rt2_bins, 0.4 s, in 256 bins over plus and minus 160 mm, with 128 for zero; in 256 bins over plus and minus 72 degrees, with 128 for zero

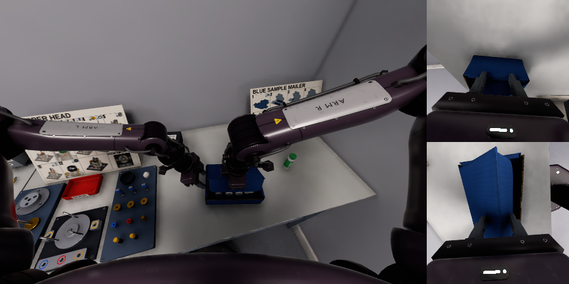R 375 -68 137, 18 0 -98, -98 -2 -18, 51. L 399 42 84, 1 -43 -90, 100 2 0, 50. Base. Head 0 49. Camera 132 1 625, 66 0 -75, 0 -100 0

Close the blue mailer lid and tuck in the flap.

0 130 129 126 128 130 128 144 128 128 128 128 128 128 139 128 128 128 128 128
